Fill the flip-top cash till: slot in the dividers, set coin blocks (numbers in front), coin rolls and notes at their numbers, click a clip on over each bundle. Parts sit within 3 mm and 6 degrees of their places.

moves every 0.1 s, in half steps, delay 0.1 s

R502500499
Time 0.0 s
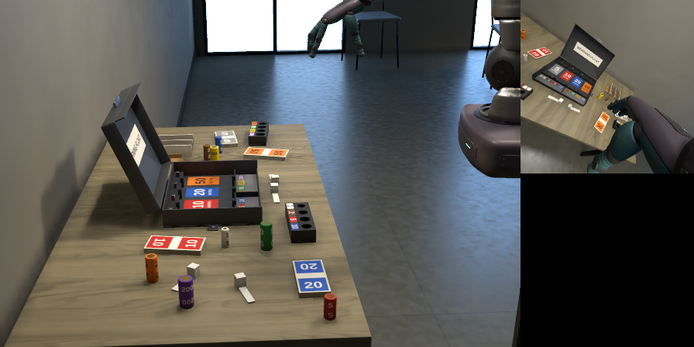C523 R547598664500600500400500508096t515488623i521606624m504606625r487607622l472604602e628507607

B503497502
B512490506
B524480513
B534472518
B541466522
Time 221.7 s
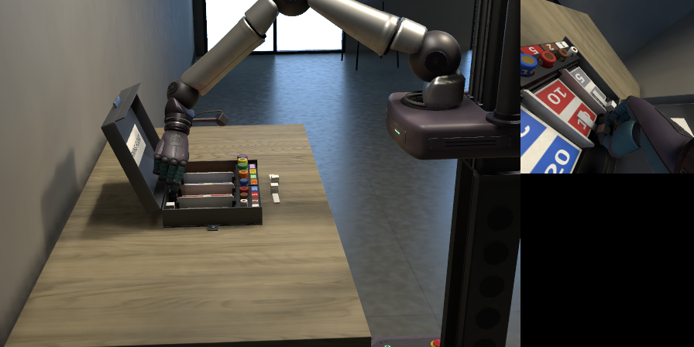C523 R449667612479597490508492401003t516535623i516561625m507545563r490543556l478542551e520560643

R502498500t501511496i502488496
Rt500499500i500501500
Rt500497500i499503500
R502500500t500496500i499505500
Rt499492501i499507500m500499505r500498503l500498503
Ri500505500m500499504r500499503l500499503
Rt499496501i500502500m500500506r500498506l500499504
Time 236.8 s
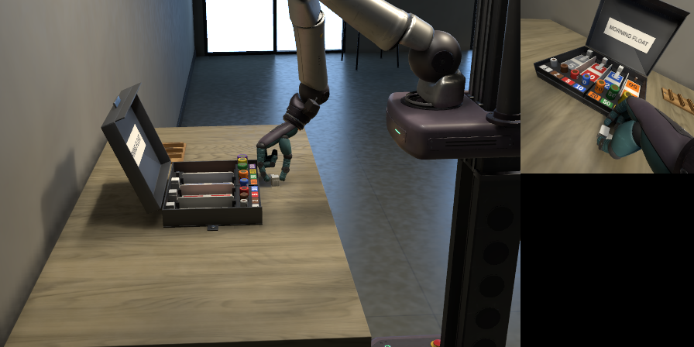C523 R509671644504596471401500486012t515529625i515567625m507544574r490540566l478539559e526548622

R502500500t500504500i500496500
Rt500505500i500496500
Rt500505500i500495500
Rt501505498i501495498r500500499
Rt501511496i502489496m500500497r500500497l500500498
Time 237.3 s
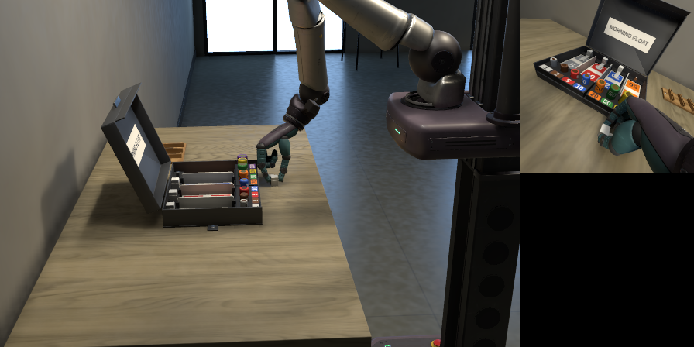C523 R509672644504596471401500486005t515533625i515563626m507544574r490540566l478539559e525548623

Rt502517494i503484494l501500497
Rm500500497r500500497
Rm500500497r500500497l501501497
R502484502m500500497
R500456502m500500497r500500497l500501498
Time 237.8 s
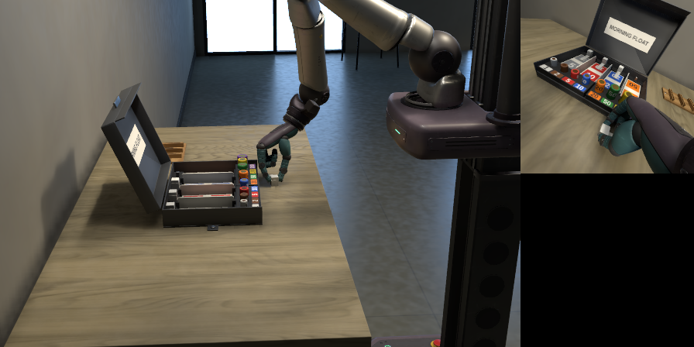C523 R509672644504596471401500486004t515534624i516562625m507544570r490540562l479540555e525548622

R484420502500512500500m500500497r500501497l500500498
R460390505500534500500
R430392507500560500500m500500497r500501497l500501498
R400420508502584500500e584430431
R380454509502602500500m500500497r500501498l500501498
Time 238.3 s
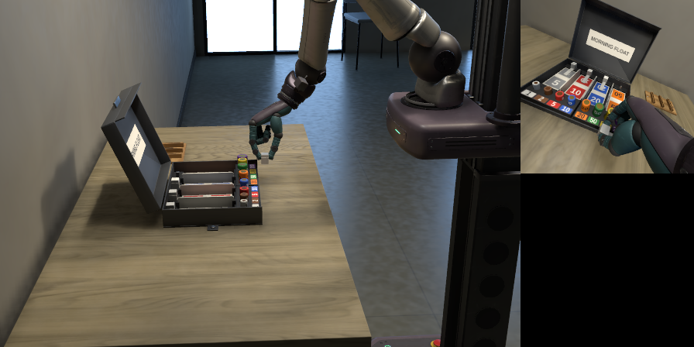C523 R501655645498596471400500507004t515534624i516562625m507544565r490541558l478541552e537533618

R368480508502610502500
R366492506500614502500
R368498504500616500500
R365502502500616500500e477550440
R363504503502616500500e453556482
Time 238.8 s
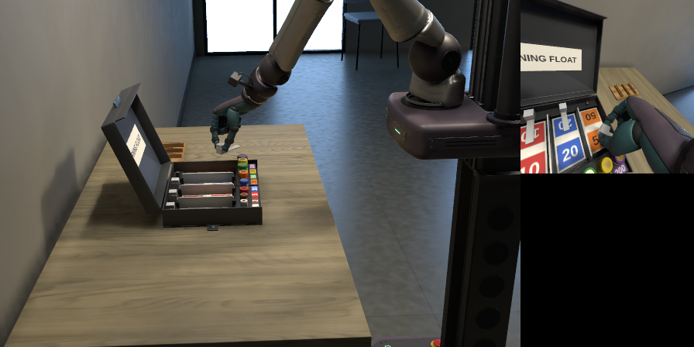C523 R474651647480596481432500573004t515534624i516562625m507544563r490542556l478541551e544532603

R370518504504608501500e431566515
R386536506504596501500e416582539
R418552506502572502500e421584542
R452556504500546502500e440568536
R480544504e461544527
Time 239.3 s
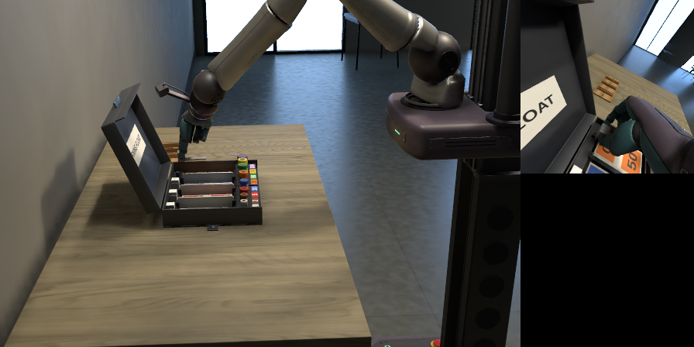C523 R450658648473596498491499600004t515534624i516562625m507544563r490542556l478541551e531545604

R494526503
hold
hold
hold
hold
hold
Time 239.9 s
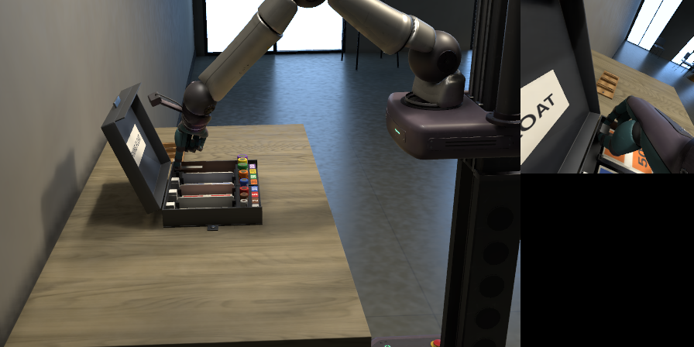C523 R448662648472596500498499600004t515534624i516562625m507544563r490542556l478541551e527550608

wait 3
R502500500
R500504500
R500508500
R502512500
R502512502
R502512502
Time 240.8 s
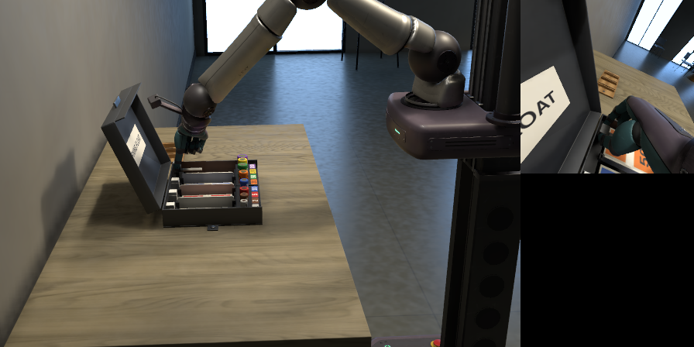C523 R448664648472596500498499600004t515534624i516562625m507544563r490542556l478541551e526551607

hold
hold
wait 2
Rt503516494m500501499r500501499
R502502502502500500500t504521492i503480493m500501500r500501500
R502508500506500499500t505533484i506468484m500500501l500500501
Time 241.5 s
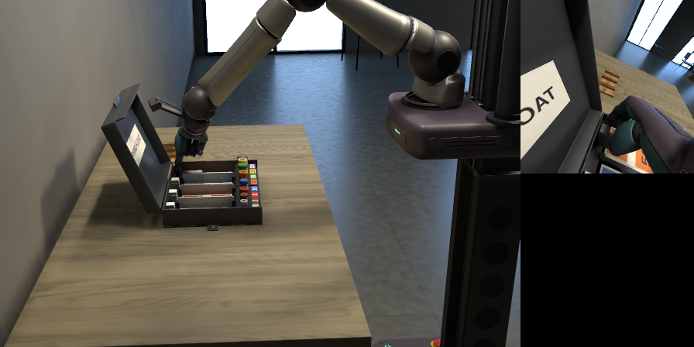C523 R448665648472596500497499600004t515534624i516562625m507544563r490542556l478541551e526552607

R502516498510500501500t506540477i508460477
R500524498t506541476i508460476
R496528499m500501499l500500499
R494526501t505540477
R494530503i509459475
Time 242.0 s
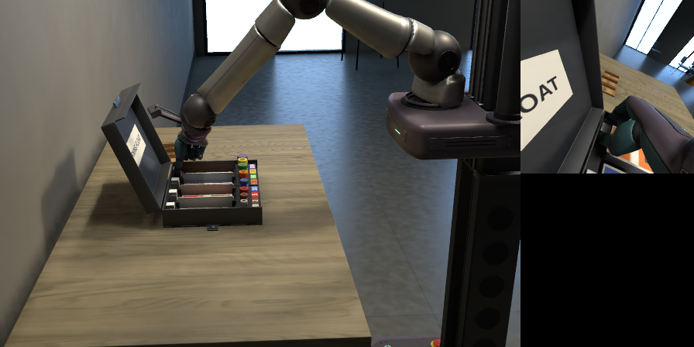C523 R448668648472596504498495600002t516536623i515562625m507544563r490543556l478541552e525556604

R494530503500498498500
R496526502
R499514504
R502502504
R504496503
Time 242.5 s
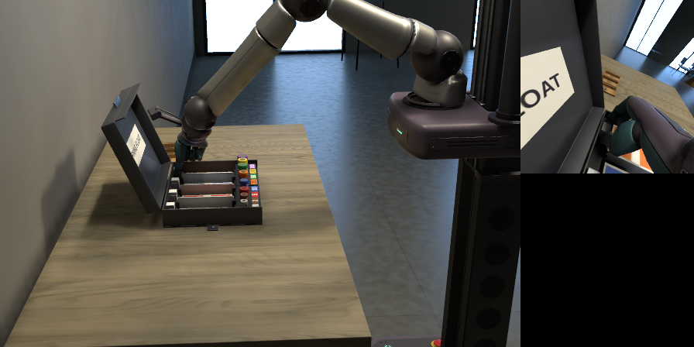C523 R448668647471596505497494600002t515537623i515563625m507545563r490543556l478541551e524557604

R504494503
R504494503
hold
hold
R502494504
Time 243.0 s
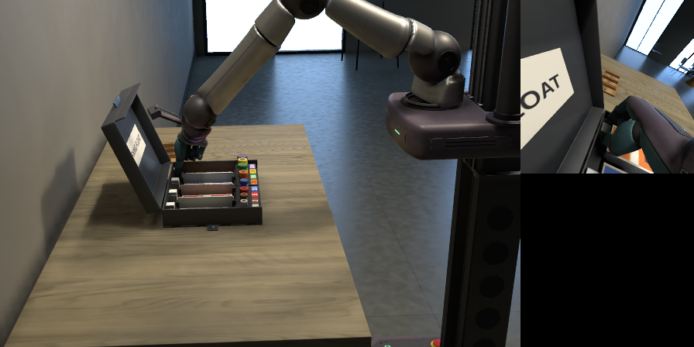C523 R448668647472596504497494600002t516537623i515563625m507545563r490543556l478541551e525556605

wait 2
R502496504t502522491i504477491
R502498504t500501500i500499500
R502500502t500498500i500502500
Rt500497499i500504500
Rt500492500i500506500m500500502r500499502l500499501
Rt500490500i500507500m500499506r500498504l501498505
Rt500493501i500502501l501499504
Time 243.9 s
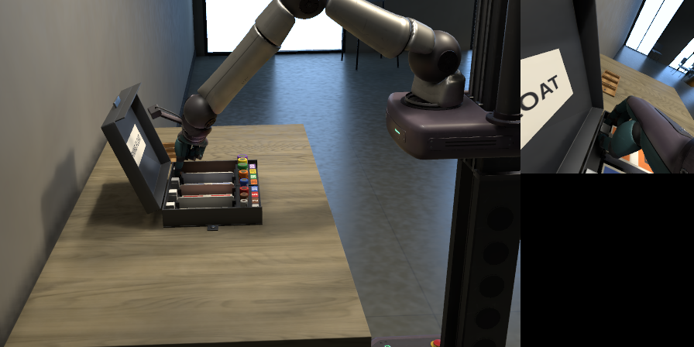C523 R448668648472596505497494600010t515532623i515567625m507545563r490543557l478541551e525555605

Ri500498500m499500506r500497504
R502484502t500489500i500510500m499500506r500498504l501500504
R504458501i500510500m500499504e516474498
R516420500500494498500m500499503r500500502l500499504
R536386496499482494500r500500502l500500502
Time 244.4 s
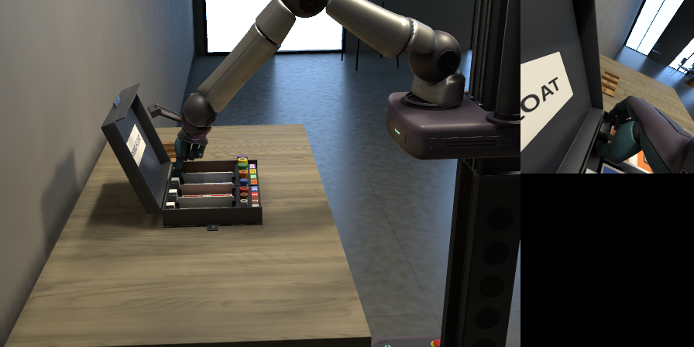C523 R448666647472596504497494600028t515518624i515576625m506544573r490539563l479539557e526554605

R559366489499470488500m500500501
R581362484500458482500r500501501e605364537
R602372479501446478500r500501501e622366543
R620390473503436473500e635376548
R629420470505432471500e631398548
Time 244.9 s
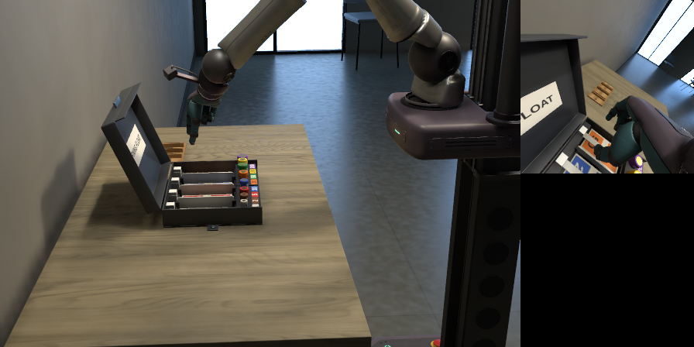C523 R460641645480598499476496597032t515514624i515579626m506544574r490540565l479539559e543530610

R627456470507432473500
R608488477507442477500
R578510482506458483500
R549516490505474489500
hold
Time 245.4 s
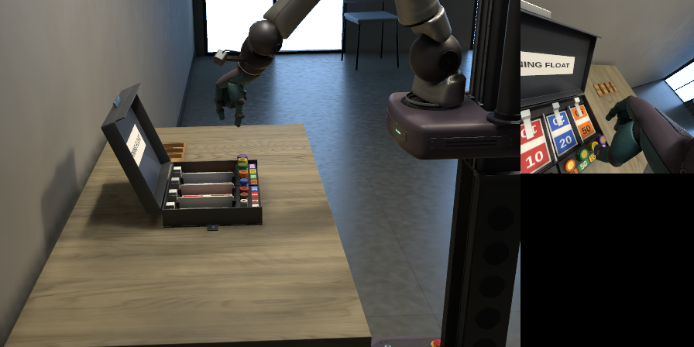C523 R483632639497600499437499578032t515514624i515579626m506544574r490540566l479539559e564515617

hold
hold
hold
hold
hold
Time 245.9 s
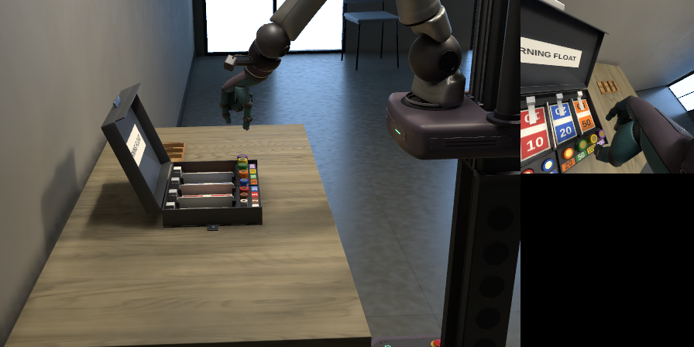C523 R486634639500600500433500574032t515514624i515579626m506544574r490540566l479539559e565515617

hold
hold
hold
hold
hold
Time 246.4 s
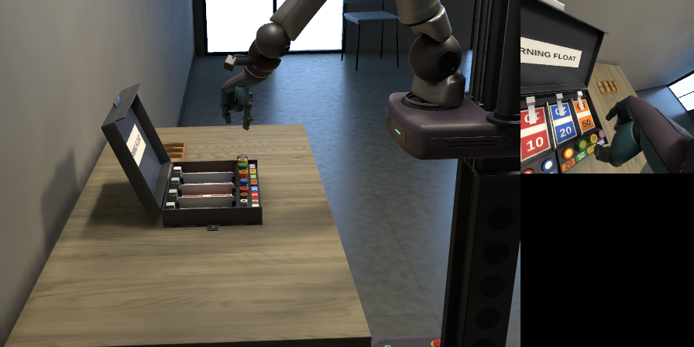C523 R486634639500600500433500574032t515514624i515579626m506544574r490540566l479539559e565515617

done
